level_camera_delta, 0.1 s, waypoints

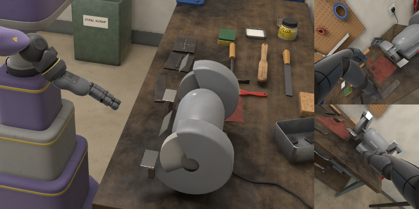R -157 687 956, 8 100 -1, 98 -8 -19, 42, tips 63 75 74, 26 132 81, 7 132 81. L 32 458 1207, 0 100 0, -98 0 19, 83, tips 17 11 104, 26 -92 107, 7 -92 107. Camera 1695, 3 57 82, 100 -5 0

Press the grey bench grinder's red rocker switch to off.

R535565496499500498501t500500500i500500500m500500500 L500500500
